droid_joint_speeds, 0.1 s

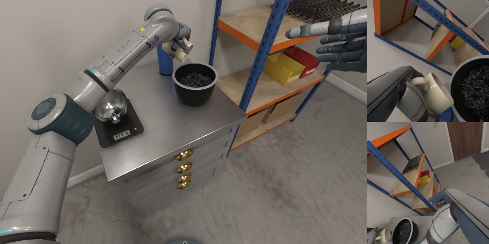R joints 143 77 90 128 49 114 -74, 455 -223 416, 69 54 -48, 41 -84 -36, 93, tips 15 -10 122, 21 103 119, 4 105 123, -13 105 119, -28 101 98. L joints 91 15 108 55 -108 -64 24, 784 34 222, 40 14 -90, -81 52 -28, 70, tips 12 -4 123, 21 -92 122, 4 -87 123, -12 -88 119, -28 -90 104. Torso joints 778. Camera 127 1 569, 64 2 -77, 3 -100 0

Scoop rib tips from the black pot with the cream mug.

[-0.01, 0.00, 0.00, 0.00, 0.00, -0.01, 0.00, 0.00, 0.000, 0.000, 0.000, 0.000, 0.000, 0.000, 0.000, 0.000, 0.000, 0.000, 0.000, 0.000, 0.000, 0.000, 0.000, 0.09, -0.21, -0.41, 0.10, -0.56, -0.01, 0.18, 0.40, 0.000, 0.000, 0.000, 0.000, 0.000, 0.000, 0.000, 0.000, 0.000, 0.000, 0.000, 0.000, 0.001, -0.020, -0.005, 0.000]
